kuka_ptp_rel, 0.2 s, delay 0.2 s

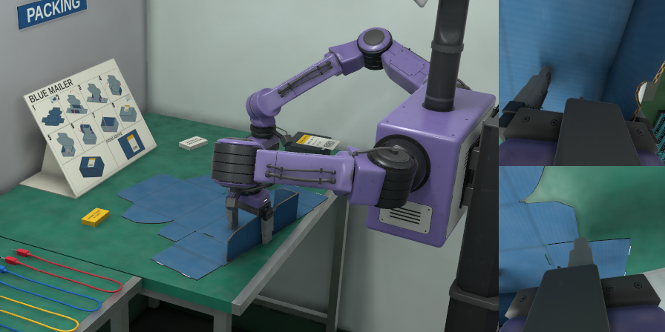R joints 112 28 49 88 -45 -75 73, 539 -160 48, -3 0 -100, -9 -100 0, 0. L joints 98 35 65 108 -67 -72 -8, 447 76 15, 1 -14 -99, -99 15 -3, 94. Torso joints 705. Base. Camera -329 1572 929, 43 -81 -40, -88 -48 4

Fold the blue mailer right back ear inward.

R: PTP_REL {A1 -0.29, A2 -0.94, A3 0.14, A4 -0.82, A5 0.61, A6 0.03, A7 -0.30}
R: GRIP(0.1)
L: PTP_REL {A1 -0.02, A2 -0.07, A3 0.01, A4 -0.09, A5 0.04, A6 -0.02, A7 -0.02}
L: GRIP(94.0)
